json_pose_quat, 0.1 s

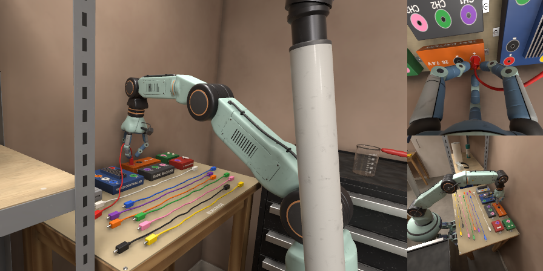R 651 -108 73, 11 -1 -99, 60 80 6, 22, tips 0 -19 147, 16 9 146, -17 10 147. Base. Camera -112 595 356, 53 -83 -19, -83 -55 8
{"arm": {"position": [0.651, -0.108, 0.073], "rotation": [0.055, 0.317, 0.947, 0.013], "gripper": 0.022, "thumb": [0.000, -0.019, 0.147], "index": [0.016, 0.009, 0.146], "middle": [-0.017, 0.010, 0.147]}, "base": [0.000, 0.000, 0.000]}

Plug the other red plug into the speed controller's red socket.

{"arm": {"position": [0.651, -0.108, 0.079], "rotation": [0.054, 0.317, 0.947, 0.014], "gripper": 0.023, "thumb": [0.000, -0.019, 0.146], "index": [0.016, 0.010, 0.146]}}
